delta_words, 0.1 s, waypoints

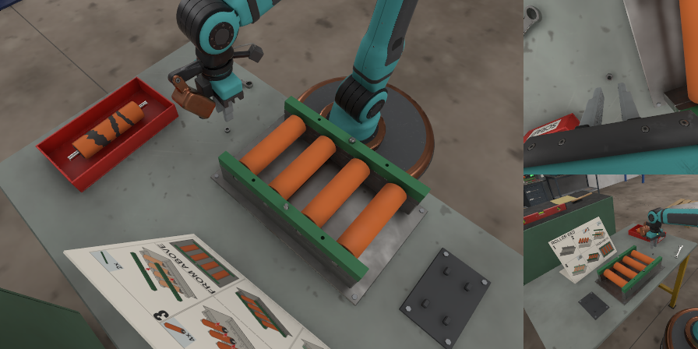R -96 580 507, 1 100 0, 59 -1 -81, 24. Camera 650, -2 86 50, 100 2 0

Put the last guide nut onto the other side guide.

R left 1 down 26 away 1 ccw 10 tipleft 1
